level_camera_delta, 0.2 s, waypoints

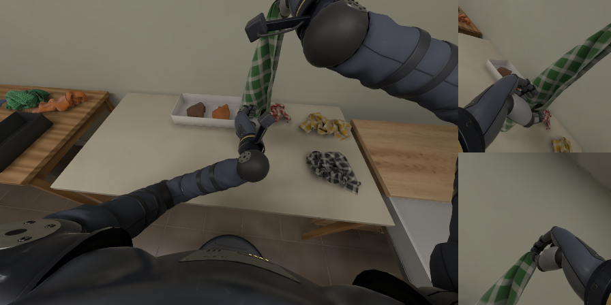R 112 88 469, -5 50 86, -4 -86 50, 0, tips 12 48 120, 17 61 125, 4 59 125, -13 53 121, -27 55 109. L 101 331 386, 64 25 73, 75 0 -66, 40, tips 15 -19 124, 21 -74 125, 4 -75 125, -13 -75 122, -28 -77 109. Base. Head 8 55. Camera 1466, 0 82 57, 100 0 0

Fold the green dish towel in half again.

R500500500t508525485i503478491m501489495r500500500l500500500 L511502512500500500495t500495500i500503500m500502500r500500500l500501500 B500500500
